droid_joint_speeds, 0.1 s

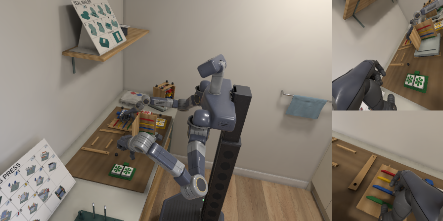R joints 50 54 -72 77 56 -55 25, 612 -213 35, 0 36 -93, 100 -2 0, 32, tips 16 14 109, 16 79 109, 6 43 74, -10 40 66, -22 39 60. L joints 91 72 -51 96 110 -90 -39, 402 379 276, 19 -18 -97, -69 68 -26, 32, tips 16 -14 109, 16 -79 109, 6 -43 74, -10 -40 66, -21 -39 59. Torso joints 540. Base. Camera 108 1253 1024, 13 -87 -48, -98 -20 9

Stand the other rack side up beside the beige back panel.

[-0.02, -0.09, -0.02, -0.12, -0.02, 0.11, -0.10, 0.67, 0.000, 0.000, 0.000, 0.000, 0.000, 0.000, 0.000, 0.000, 0.000, 0.000, 0.000, 0.000, 0.000, 0.000, 0.000, 0.00, 0.00, 0.00, 0.00, 0.00, 0.00, 0.00, 0.66, 0.000, 0.000, 0.000, 0.000, 0.000, 0.000, 0.000, 0.000, 0.000, 0.000, 0.000, 0.000, 0.000, 0.000, 0.000, 0.000, 0.000, 0.000, 0.00]
